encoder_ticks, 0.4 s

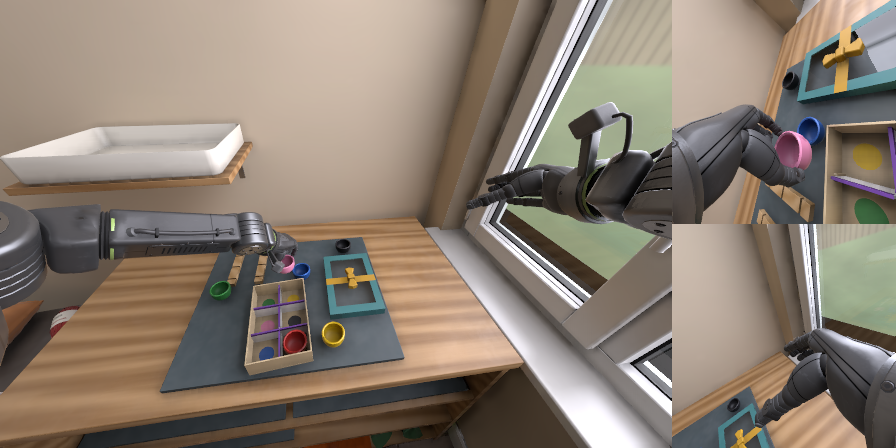R joints 35 106 -1 142 73 -65 129, 427 -290 385, 64 50 -59, 61 -79 0, 81, tips 13 -10 103, 18 89 104, 3 90 105, -11 90 102, -24 88 86. L joints 108 27 -124 94 69 -36 37, 600 70 106, 16 17 -97, -74 67 0, 31, tips 13 -9 105, 12 -69 106, 5 -37 53, -8 -34 48, -18 -34 43. Torso joints 606. Base. Camera 140 -13 553, 81 -11 -58, -13 -99 0
2448,3253,2040,3659,2882,1305,3515,81,13,-10,103,18,89,104,3,90,105,-11,90,102,-24,88,86,3278,2358,642,3123,2833,1636,2467,31,13,-9,105,12,-69,106,5,-37,53,-8,-34,48,-18,-34,43,606,0,0,2048

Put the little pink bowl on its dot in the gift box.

2446,3252,2041,3659,2881,1304,3516,81,13,-10,103,18,89,104,3,90,105,-11,90,102,-24,88,86,3325,2520,625,3430,2645,1539,2646,16,13,-24,103,14,-53,104,5,-37,53,-8,-34,48,-18,-34,43,606,0,0,2048
